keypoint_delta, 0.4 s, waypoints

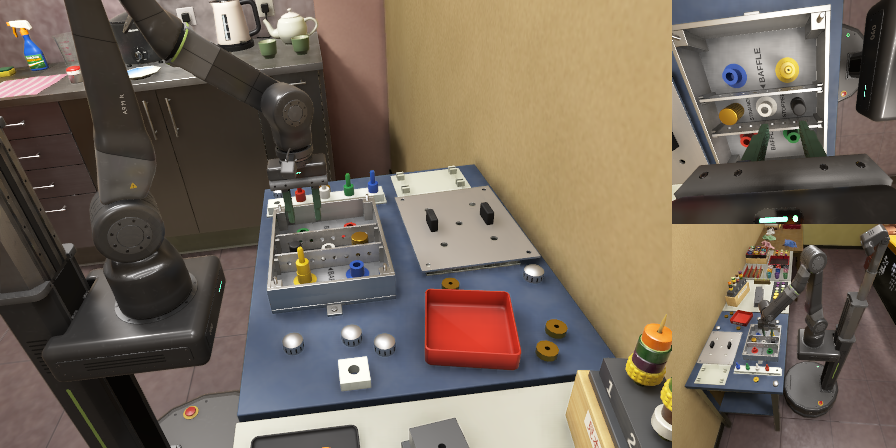R -114 497 810, 0 100 0, -100 0 -5, 42. Base. Camera 608, -5 54 84, 100 10 0

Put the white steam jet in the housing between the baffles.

R521501663498500509500500496 B500500500
